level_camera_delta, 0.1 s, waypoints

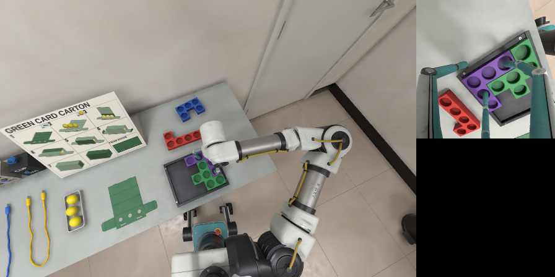R 11 784 192, -1 100 -3, -63 -4 -78, 99, tips 0 -55 199, 49 28 199, -49 28 199. Base. Camera 1639, 0 93 36, 100 0 0

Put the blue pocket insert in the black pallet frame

R490470520500500499493t500503500i497498500m503498500 B500499500
